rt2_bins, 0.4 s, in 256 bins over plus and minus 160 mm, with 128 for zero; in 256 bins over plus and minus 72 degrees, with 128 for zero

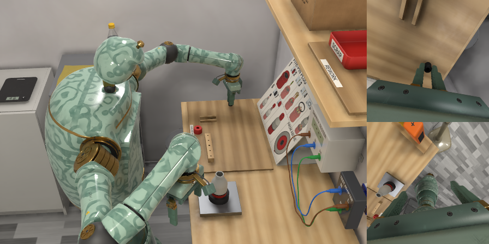R 334 -334 312, 0 0 -100, -50 -87 0, 110. L 494 520 52, 0 0 -100, -28 96 0, 18. Base. Camera 386 -1090 1216, -6 78 -63, 100 6 -2

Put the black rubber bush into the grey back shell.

0 128 128 128 128 128 128 0 122 67 149 128 128 155 226 128 128 128
